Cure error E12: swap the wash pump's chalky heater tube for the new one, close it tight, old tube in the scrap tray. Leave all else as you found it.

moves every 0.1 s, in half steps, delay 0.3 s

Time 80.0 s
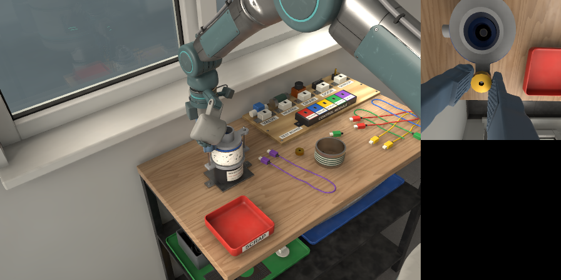C537 R490659450501600497551497414025e537541388

R507496513503378500500
R506496513502382499500
R502496510502400500500
R502496508502426502510
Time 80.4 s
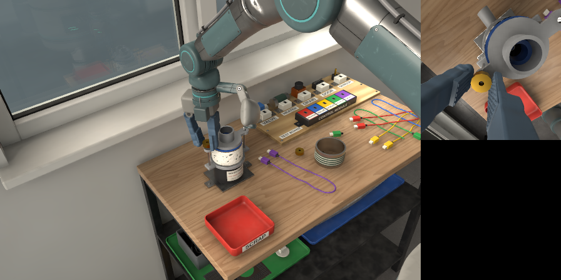C537 R492659452502600499598497483025e538541388

R501496504502458500506
hold
R501498498500498500500
hold
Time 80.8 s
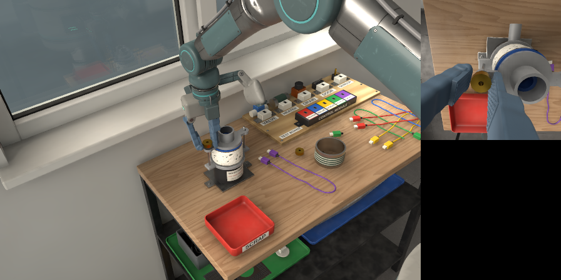C537 R492658454502600501593497537035e538541389

hold
R501496496500506500500
R504496495500526500500
R507496492500554500500
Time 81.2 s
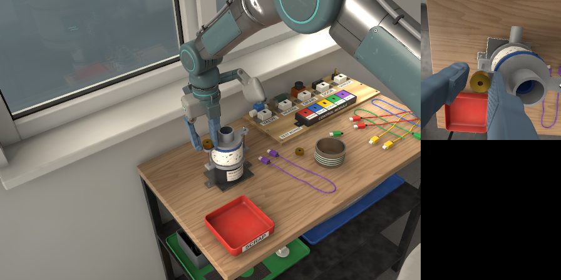C537 R492658454502600501592497538031e538542389

R506498487500586500500
R503498484500608500500
R498498484500620500500
R495496485500622500500
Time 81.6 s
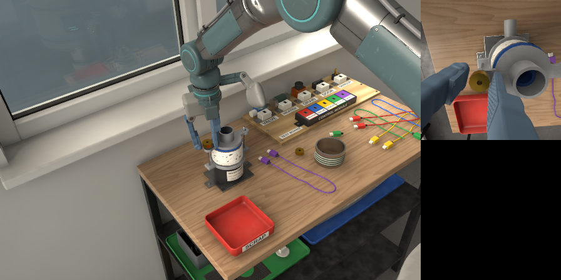C537 R492658453502600500600498504031e538541388

R492496486500622500500
R489498488500622500500
R487498491501622501500
R485498494502620501500
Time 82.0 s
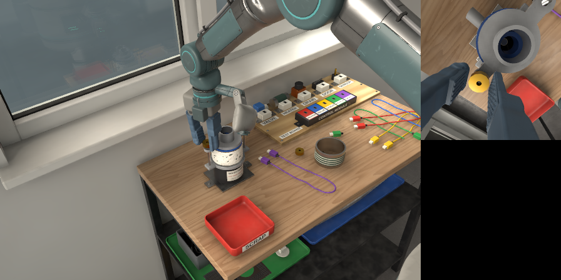C537 R491658450501600499568498427031e538540387

R486498498502620501500
R486498501502622500500
R488498503502622500500
R489496506500622500500
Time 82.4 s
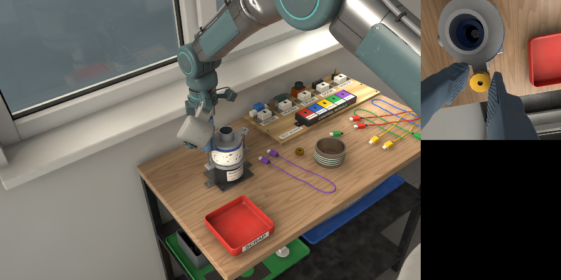C537 R488658449500600499489499401031e537540387

R492498510500622500500
R494496514500622500500
R498498513500620500500
R499498513500620500500
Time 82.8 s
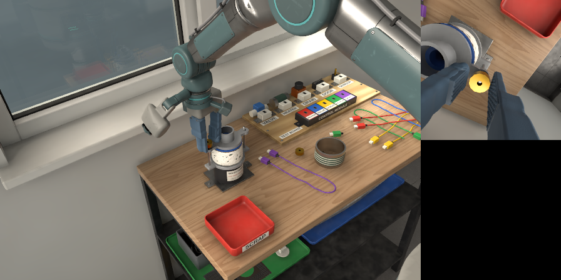C537 R486658450500600500417500444031e535542387

R504498513502622500500
R507496514502622500500
R510496512500622500500
R512498510500622500500
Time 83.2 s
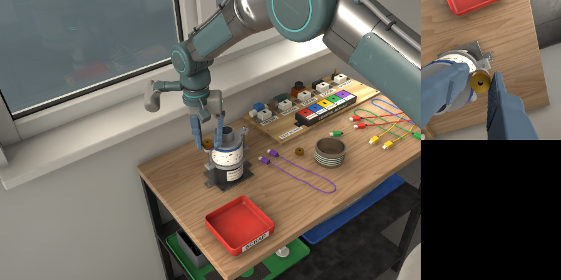C537 R485659454500600500404500527031e535545389

R514498507502622499500
R515498504501618498500
R514496502500598500500
R513498499500574500500
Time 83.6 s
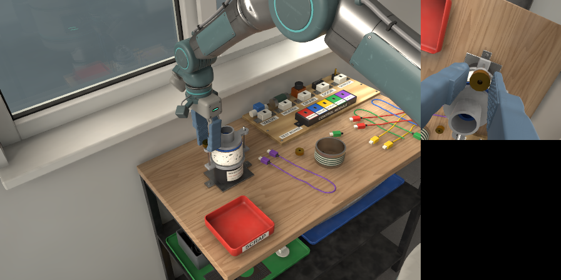C537 R487659456499600500458500591031e537545390

R506498496500542500500
R502496494500516498469
hold
hold
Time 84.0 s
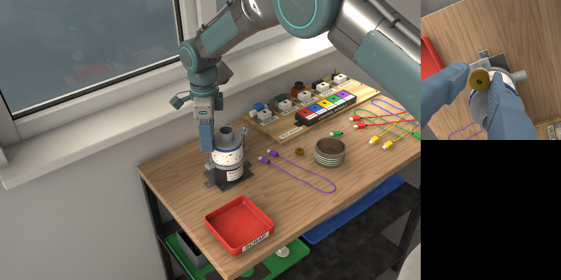C537 R489659456499600500512500599031e538544390

R502498498
hold
hold
hold
